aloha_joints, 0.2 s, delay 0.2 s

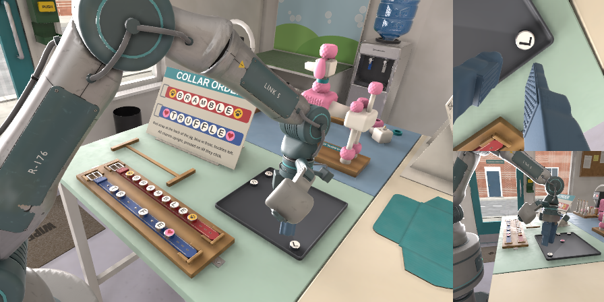R joints 21 31 95 -9 60 -143, 527 -228 885, -14 -9 -99, -78 -60 17, 28. Torso joints 67. Base. Camera 44 -446 1370, 66 56 -50, 66 -75 4
[0.368, 0.538, 1.666, -0.161, 1.040, -2.501, 0.31, 0.067, 0.000, 0.000, 0.000]

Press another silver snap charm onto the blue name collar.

[0.402, 0.615, 1.619, -0.180, 0.994, -2.530, 0.32, 0.067, 0.000, 0.000, 0.000]
